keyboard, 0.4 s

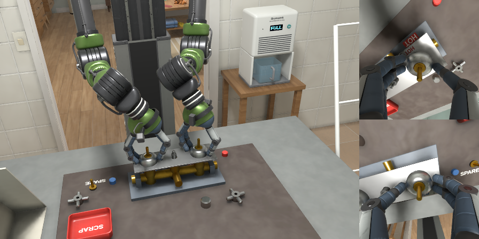R -114 577 764, -1 100 0, -100 -1 -4, 51, tips 0 -34 144, 12 34 146, -12 34 146. L 32 578 796, -1 100 1, 86 1 -51, 53, tips 0 36 145, 12 -34 146, -12 -34 146. Base. Camera 693, -2 51 86, 100 4 0

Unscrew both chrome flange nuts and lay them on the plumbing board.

R> s1 e40 x6 thumb 0 4 1 index 0 -4 0 middle 0 -4 0 L> d1 e41 x6 thumb 0 -5 0 index 0 5 0 middle 0 6 0
